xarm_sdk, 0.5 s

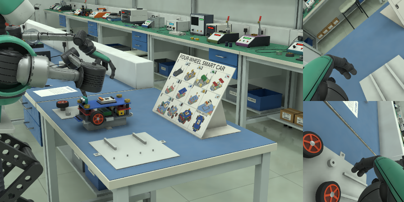R 442 219 96, 33 -10 -94, 30 95 0, 84, tips 15 -3 125, 24 96 125, 6 96 125, -10 40 66, -21 39 60. L 568 301 138, 0 0 -100, -100 1 0, 66, tips 15 -6 124, 23 -88 126, 6 -87 126, -10 -40 66, -21 -39 60. Base. Camera -133 -1623 583, 43 86 -27, 89 -45 -1
right.set_servo_cartesian([442.1, 219.0, 96.4, 179.7, 20.3, 162.6])
right.set_gripper_position(746)
right.move_thumb(14.9, -3.0, 124.6)
right.move_index(23.8, 96.0, 125.2)
right.move_middle(6.1, 96.4, 124.9)
right.move_ring(-9.6, 40.3, 65.8)
right.move_little(-21.3, 38.7, 59.6)
left.set_servo_cartesian([568.0, 300.8, 138.1, 179.8, -0.2, -90.5])
left.set_gripper_position(588)
left.move_thumb(14.5, -5.9, 124.3)
left.move_index(23.5, -87.5, 125.7)
left.move_middle(5.8, -87.2, 125.5)
left.move_ring(-10.1, -39.9, 66.1)
left.move_little(-21.1, -39.1, 59.9)
base.move(0.0, 0.0, 0.0)

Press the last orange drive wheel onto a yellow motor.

right.set_servo_cartesian([442.7, 220.6, 69.7, 179.3, 20.3, 162.7])
right.move_index(24.3, 96.3, 125.1)
right.move_middle(6.1, 96.5, 124.9)
right.move_ring(-9.7, 40.4, 65.4)
right.move_little(-21.3, 39.4, 58.8)
left.set_servo_cartesian([568.0, 300.1, 138.1, 179.7, -0.2, -90.6])
left.set_gripper_position(589)
left.move_thumb(14.5, -6.2, 124.3)
left.move_index(23.5, -87.4, 125.7)
left.move_middle(5.9, -87.3, 125.5)
left.move_ring(-10.2, -39.8, 66.0)
left.move_little(-20.7, -39.1, 60.0)
base.move(0.0, 0.1, 0.0)
